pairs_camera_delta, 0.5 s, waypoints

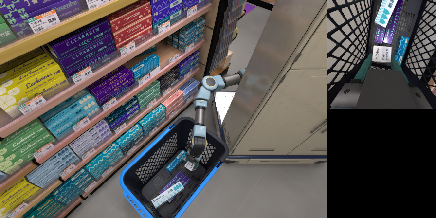R 168 340 1185, -6 67 74, -79 -49 37, 49. Camera 1402, -1 -59 -81

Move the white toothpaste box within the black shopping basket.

position x=-25 y=+40 z=-3 rotation rx=-9.9 ry=-5.9 rz=+5.0 grip=-2
